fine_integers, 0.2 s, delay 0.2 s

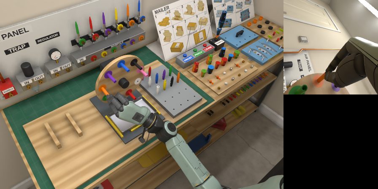R 363 -599 1002, 32 -94 7, 66 27 70, 0, tips 19 48 148, 22 63 150, 8 53 87, -14 48 78. Base. Camera 517 27 1732, -28 -61 -74, -92 39 3
36295,-59878,100168,12858,8037,-3691,0,1925,4813,14815,2229,6292,14999,798,5275,8703,-1387,4838,7776,0,0,0

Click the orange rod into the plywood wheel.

36595,-60904,100166,12885,7978,-3754,0,2002,5964,14539,2394,5235,14640,799,5278,8072,-1387,4891,7227,-2,-2,2
